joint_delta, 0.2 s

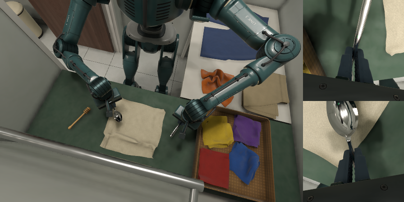R joints 45 26 -56 99 50 -104 17, 439 -115 851, 1 0 -100, 63 -78 1, 6. L joints 93 46 -115 97 90 -67 22, 467 237 872, -1 0 -100, -48 -88 0, 7. Torso joints 419. Base. Camera 638 89 1530, -36 -2 -93, -17 99 5

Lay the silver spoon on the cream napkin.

R525470480469504504441494 L501490506500502494459493 B500500500
